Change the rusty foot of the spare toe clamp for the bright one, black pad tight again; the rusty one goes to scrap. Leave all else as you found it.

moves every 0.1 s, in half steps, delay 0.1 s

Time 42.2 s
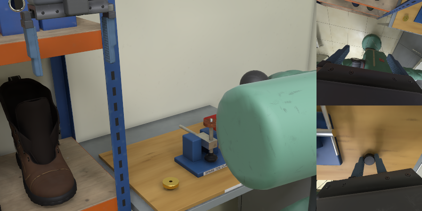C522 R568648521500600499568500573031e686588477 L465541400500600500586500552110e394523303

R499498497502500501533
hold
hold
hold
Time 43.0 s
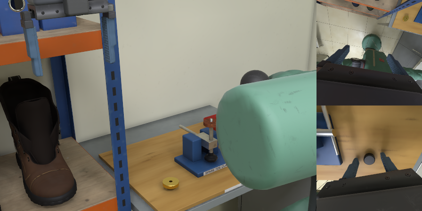C522 R568647521500600500568500573064e686588477 L465541400500600500586500552110e394523303

R499412497e489476502
R498398495e486474504
R492390493
R481392489
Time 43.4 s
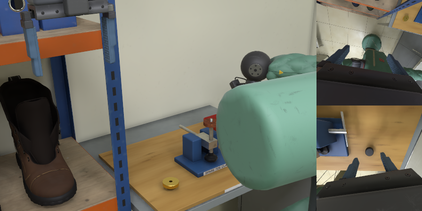C522 R567630521500600500568500573064e685584476 L465541400500600500586500552110e394523303

R468394482
R449410470e452440517
R431432461e442442522
R415458453e431440527
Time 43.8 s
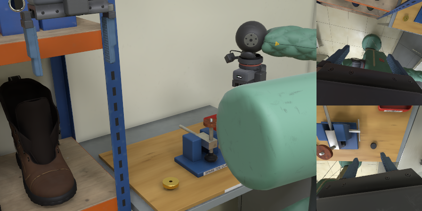C522 R561609517500600500568500573064e679572477 L465541400500600500586500552110e394523303

R410482449e427446527
R408496447e425450527
R417502452e428460526
R438506464
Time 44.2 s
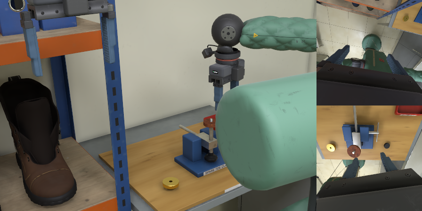C522 R542604507501600500568499573064e665560482 L465541400500600500586500552110e394523303

R464510477
R485506488
hold
hold
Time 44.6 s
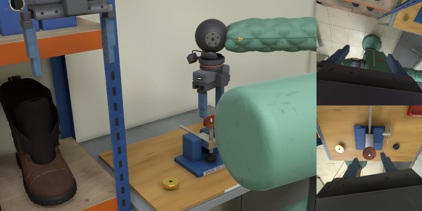C522 R533606502501600500568499573064e658556484 L465541400500600500586500552110e394523303

hold
R501506498
R501514498
R503524499
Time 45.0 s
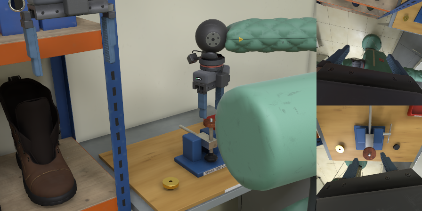C522 R533607502500600500568500573064e658556485 L465541400500600500586500552110e394523303

R503532499
R501528498
R499518497
hold
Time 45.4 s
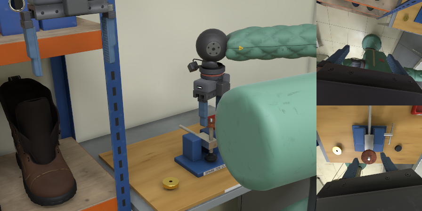C522 R533613503500600500568500573064e658558485 L465541400500600500586500552110e394523303

hold
R501496498500500500460
R501498498500500500460
R501498498500500500460
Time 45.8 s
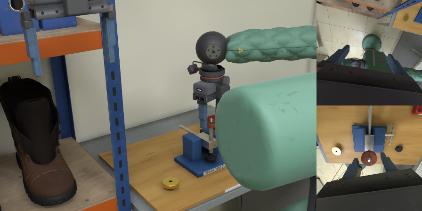C522 R533614503500600500568500573064e658559485 L465541400500600500586500552110e394523303

R499498496500500500460
R501496498500500500490
R501496498500498500490
R499496497500500500490
hold
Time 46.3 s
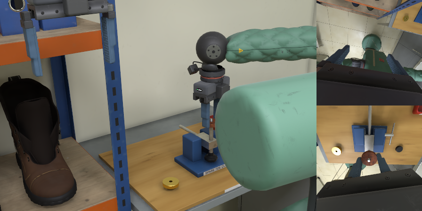C522 R533614503500600500568500573043e659559485 L465541400500600500586500552110e394523303

hold
R501496496
hold
hold
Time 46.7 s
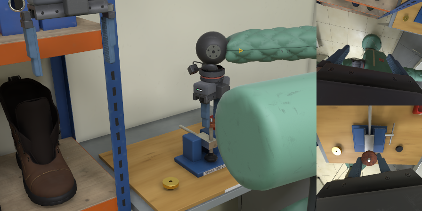C522 R533614503500600500568500573043e659559485 L465541400500600500586500552110e394523303

hold
R499486497
R501474498500502500500
R502460501500506500500e491492501
R503452510500508500500e491492501
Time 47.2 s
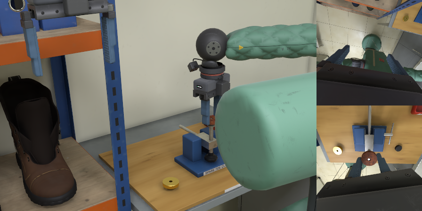C522 R533611503500600500569500572043e659558485 L465541400500600500586500552110e394523303

R515454541500510500500e496496501
R526462572500510500500e499504502
R531476593500508500500e498510506
R533486600503508499500e495512509
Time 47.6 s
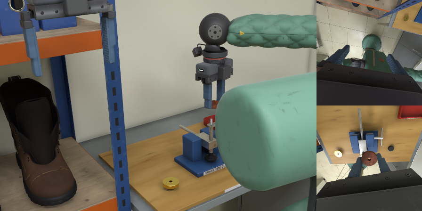C522 R537603514500600499574501567043e659557484 L465541400500600500586500552110e394523303

R534492603503508499500e492512512
R532494602502508501500e489512513
R532496602502508501500e485510514
R532498598503510499500e480508516
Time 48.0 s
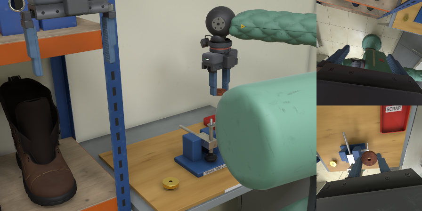C522 R544602536500600499578501563043e660560486 L465541400500600500586500552110e394523303

R533506598503510499500
R532518598500508500500
R529538588500508500500
R524556578503508499500
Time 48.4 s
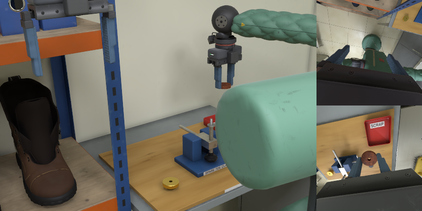C522 R551605558500600499582501558043e657562488 L465541400500600500586500552110e394523303

R521578562503508499500e481534525
R515590543502508501500e488540523
R507594522502508501500
R501588509502508501500e483508511
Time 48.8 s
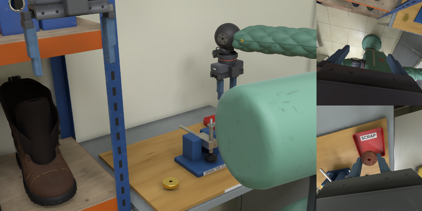C522 R555623570500600500585500553043e655568492 L465541400500600500586500552110e394523303

R500568500500508500500e482498509
R499536497500506500500
R499516496
hold
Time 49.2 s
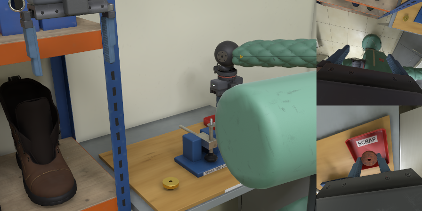C522 R555636571500600500587500548043e655569493 L465541400500600500586500552110e394523302

hold
hold
R499506497
R499518497
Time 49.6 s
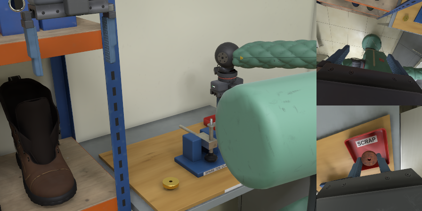C522 R555637571500600500587500548043e655570493 L465541400500600500586500552110e394523303

R499534497
R499540496e484506509
R499532496e480496508
R499516497e481490506
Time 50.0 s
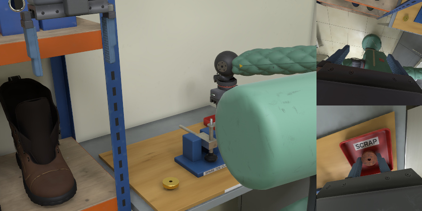C522 R555645571500600500587500548043e654571493 L465541400500600500586500552110e394523303

R499504497e483494507
R501500496
hold
hold
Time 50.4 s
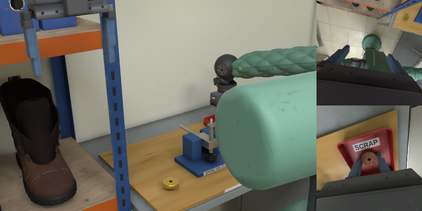C522 R555647571500600500587500548043e653569493 L465541400500600500586500552110e394523303

R501496498500500500519
hold
hold
hold
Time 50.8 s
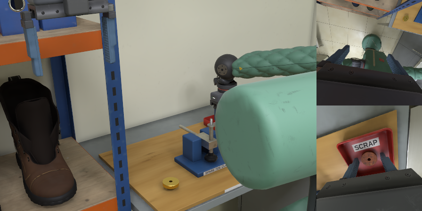C522 R555647571500600500587500549062e653569493 L465541400500600500586500552110e394523303

R499494497
R499482497
R499464497
R499436496
R499410496
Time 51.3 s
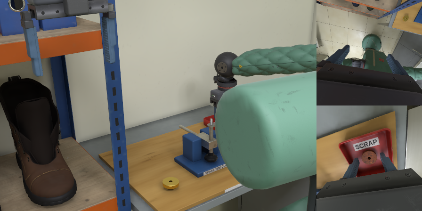C522 R555644571500600500587500548062e653568493 L465541400500600500586500552110e394523303

R496394492
R494390487e486468493
R486398474e486472493
R478404459e484468490
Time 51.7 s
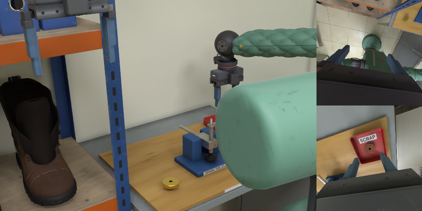C522 R555624570500600500587500549062e653561490 L465541400500600500586500552110e394523303

R468416440e485466488
R461434425e487468489
R454456414e486472493
R449474408e487476494
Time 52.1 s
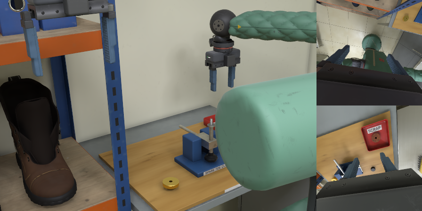C522 R548607558500600500587500549062e653554486 L465541400500600500586500552110e394523303

R447486403e484480497
R449494404e482482498
R449496404e479480499
R448498401e475478500
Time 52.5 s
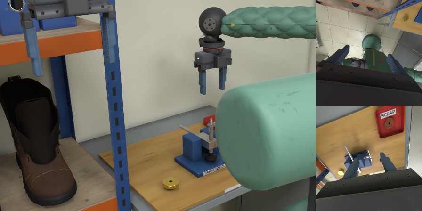C522 R538604539500600500587500548062e652549484 L465541400500600500586500552110e394523303

R449496404e470476500
R447496403e466476501
R447496403500502500500e462474499
R449498404e460474501
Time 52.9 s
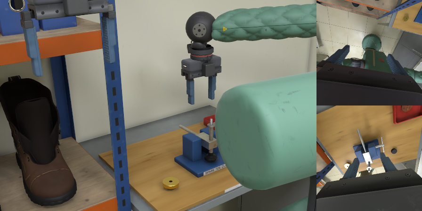C522 R527604519500600500587500548062e648544482 L465541400500600500586500552110e394523303

R449498404
R449498404
R450506406
R452518407
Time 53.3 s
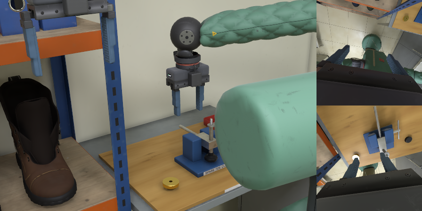C522 R515604498501600501588499548062e640537481 L465541400500600500586500552110e394523303

R456536415
R461554425e444502521
R470574441e453540545
R480590459e458550549
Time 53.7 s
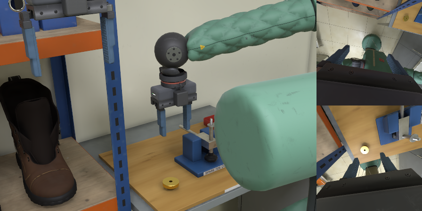C522 R506612480501600501588499548062e629532481 L465541399500600500586500552110e394523303

R490596475e463540540
R496588486e466530531
R501566492
R501540496
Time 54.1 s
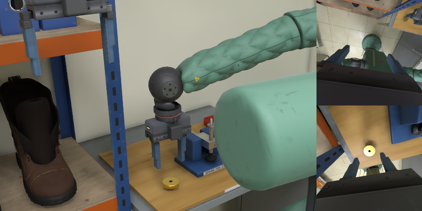C522 R502632474501600500588499548062e622540489 L465541400500600500586500552110e394523303

R501520498
hold
hold
hold
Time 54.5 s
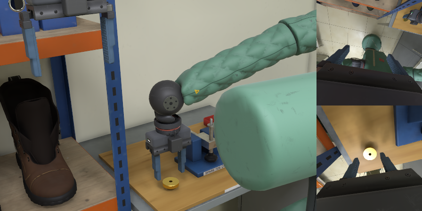C522 R502638474500600500588500548062e620541490 L465541400500600500586500552110e394523303

hold
hold
R504496501
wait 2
R503498499
hold
R503500499
R503506499
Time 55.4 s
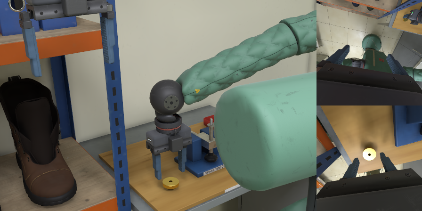C522 R502637474500600500588500548062e621541490 L465541400500600500586500552110e394523303

R503514499
R503526499
R503536499
R503530499
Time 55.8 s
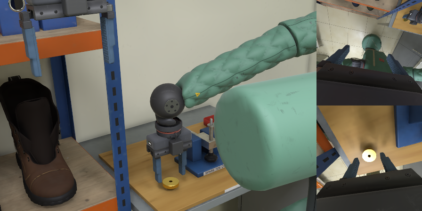C522 R503641474500600500588500548062e620542491 L465541400500600500586500552110e394523303

R503520499
hold
hold
hold
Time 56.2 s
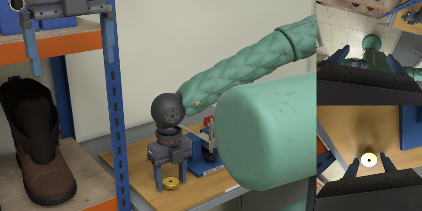C522 R503646474500600500588500548062e618544492 L465541400500600500586500552110e394523303

R503498499500500500460
R503498499500500500460
R501498498500500500460
R501498498500500500460
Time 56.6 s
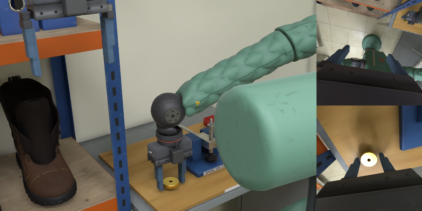C522 R503646474500600500588500548046e618544492 L465541400500600500586500552110e394523303

R503498499500500500490
R503498499500500500490
R503498499500500500490
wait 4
R501482498
R501462498e506500500
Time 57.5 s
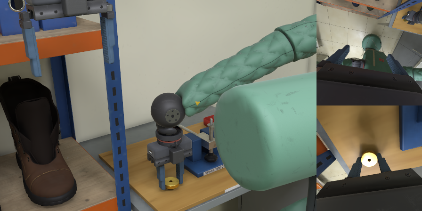C522 R503646474500600500588500548044e618544492 L465541400500600500586500552110e394523303

R503432499
R504410499
R506394502
R508388507e526480479
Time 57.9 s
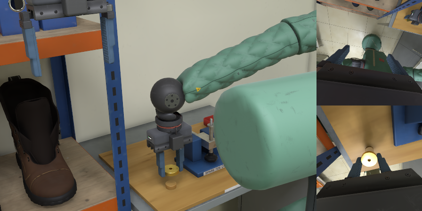C522 R503634474500600500588500548044e622540489 L465541400500600500586500552110e394523303

R521392518
R534402531
R552420546
R568444560
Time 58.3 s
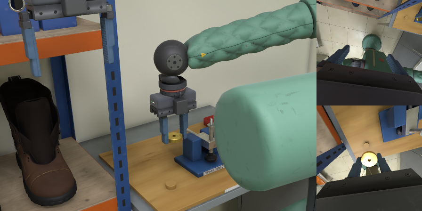C522 R507611478500600500588500548044e632536483 L465541400500600500586500552110e394523303

R579470570e575540498
R581490571e569548503
R578506569e563550503
R569514562e554546502
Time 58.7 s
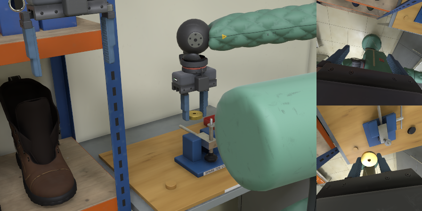C522 R522604492500600500588500548044e648543481 L465541400500600500586500552110e394523303

R549522542
R524520521
R507512505
hold
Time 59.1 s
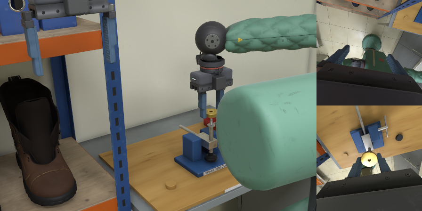C522 R533608503500600500588500548044e658550481 L465541400500600500585500552110e394523303

hold
hold
R501498498
hold
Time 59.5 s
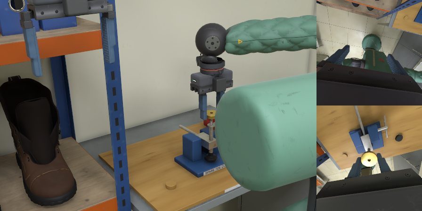C522 R533609503501600500588500548044e658551481 L465541400500600500586500552110e394523303

R499498496
hold
hold
R499496497
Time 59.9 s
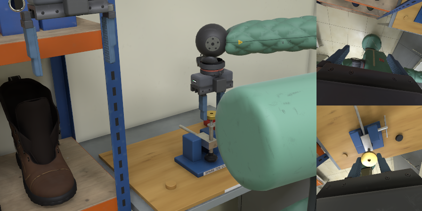C522 R533609503501600500588500548044e658551481 L465541400500600500586500552110e394523303

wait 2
R499498497
R499502496
R501506496
R501506498
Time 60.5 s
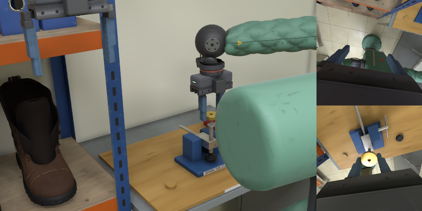C522 R533610502501600500588500548044e657551481 L465541400500600500586500552110e394523303

R501506498
R499506496
R499506496
R499506497
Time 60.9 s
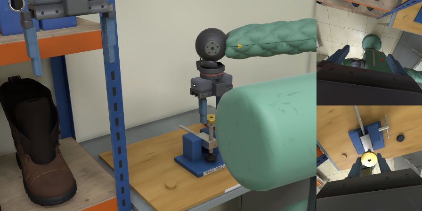C522 R533612502500600500588500548044e658551482 L465541400500600500586500552110e394523303

R501506498
R501506498
R499506497
R499506496
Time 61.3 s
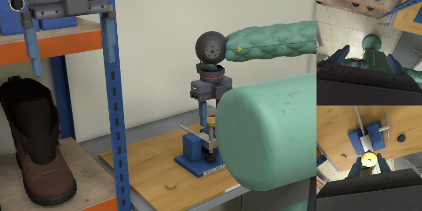C522 R533614503501600500588500548044e658552482 L465541400500600500586500552110e394523303

R499504496
hold
hold
R501496498
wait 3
R499498496500500500514
hold
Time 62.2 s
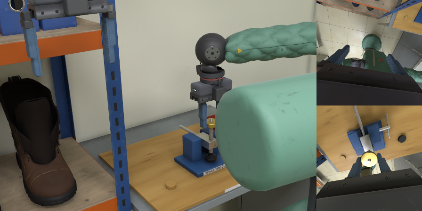C522 R533615503500600500588500548044e658552482 L465541400500600500586500552110e394523303

hold
hold
R501496498
hold
R501492498
